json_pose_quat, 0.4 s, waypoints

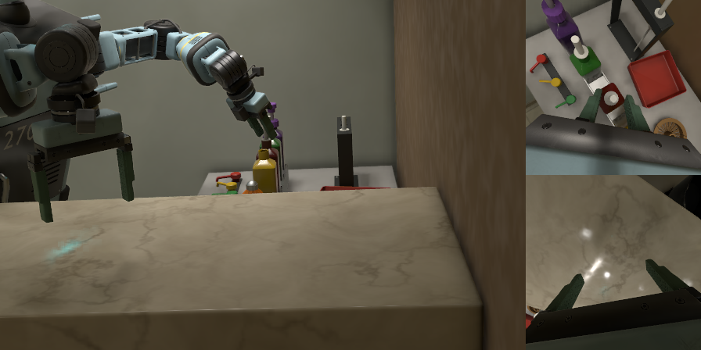R 551 -420 359, 0 1 -100, -50 -86 0, 110. L 372 540 207, 21 45 -87, 91 -42 0, 41. Base. Camera 1243 -1279 705, -42 86 -29, 91 42 -7
{"right": {"position": [0.551, -0.420, 0.359], "rotation": [0.003, -0.965, 0.261, 0.002], "gripper": 0.110}, "left": {"position": [0.372, 0.540, 0.207], "rotation": [0.137, -0.813, -0.522, -0.216], "gripper": 0.041}, "base": [0.000, 0.000, 0.000]}

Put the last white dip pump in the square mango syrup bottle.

{"right": {"position": [0.551, -0.419, 0.359]}, "left": {"position": [0.368, 0.527, 0.247]}, "base": [0.001, 0.000, 0.000]}
